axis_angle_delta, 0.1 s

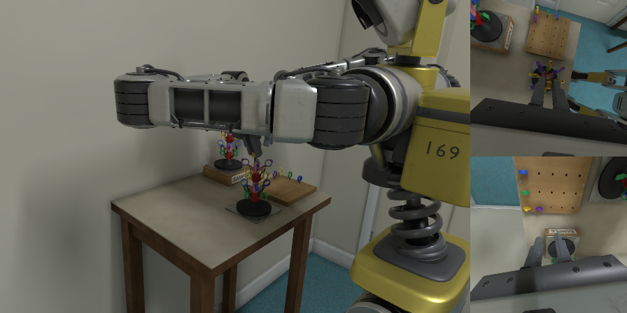R 503 -201 153, 16 5 -99, -32 95 0, 24. L 388 -2 185, 3 -47 -88, -100 -6 0, 15. Base. Camera -187 648 454, 67 -67 -31, -70 -72 5

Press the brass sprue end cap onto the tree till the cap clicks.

right position: 0.0 0.0 0.0
left position: 0.2 -1.3 -0.5; gripper: 0.0
base: 0.0 0.0 0.0
